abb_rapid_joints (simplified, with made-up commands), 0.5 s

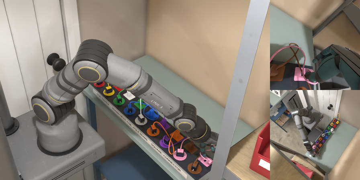R joints 72 30 26 108 -6 9 -15, 414 -345 934, 1 0 -100, 84 -54 0, 18, tips 13 18 104, 13 61 105, 5 36 62. Torso joints 583. Base. Camera -251 -778 1838, 48 59 -65, 78 -62 1
MoveAbsJ [71.7,30.5,26.4,107.6,-5.7,9.1,-14.5], v10, fine, tool0;
g_MoveTo 18.0;
Set_thumb [12.5,18.0,104.4];
Set_index [12.9,60.8,105.0];
Set_middle [5.1,36.5,62.2];
Set_torso [582.7];
Set_base [0.0,0.0,0.0];

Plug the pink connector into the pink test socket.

MoveAbsJ [47.0,28.2,-0.1,105.8,-2.1,12.8,11.5], v300, fine, tool0;
g_MoveTo 18.3;
Set_thumb [12.6,18.1,104.3];
Set_index [12.8,60.8,104.9];
Set_middle [4.8,37.0,61.9];
Set_base [0.0,-0.2,0.0];
